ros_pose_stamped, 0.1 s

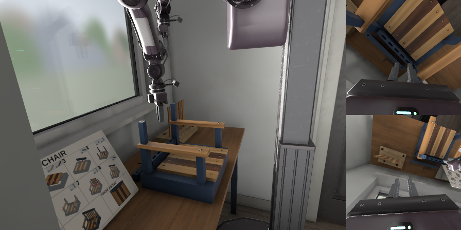R 505 -240 576, 0 0 -100, -27 96 0, 22. L 427 74 278, 0 0 -100, -63 77 0, 22. Base. Camera 48 858 546, 36 -89 -29, -93 -36 -7
right_pose: {position: {x: 0.5053, y: -0.2395, z: 0.5756}, orientation: {x: -0.137, y: 0.991, z: -0.001, w: 0.000}}
right_gripper: {position: 0.0216}
left_pose: {position: {x: 0.4267, y: 0.0743, z: 0.2780}, orientation: {x: 0.336, y: -0.942, z: -0.002, w: 0.001}}
left_gripper: {position: 0.0223}
base: {forward: 0.0000, left: 0.0000, turn_left: 0.000}

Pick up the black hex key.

right_pose: {position: {x: 0.5049, y: -0.2400, z: 0.5755}, orientation: {x: -0.137, y: 0.991, z: -0.001, w: 0.001}}
left_pose: {position: {x: 0.4264, y: 0.0740, z: 0.2781}, orientation: {x: 0.335, y: -0.942, z: -0.002, w: 0.000}}
base: {forward: 0.0293, left: 0.0070, turn_left: -0.116}
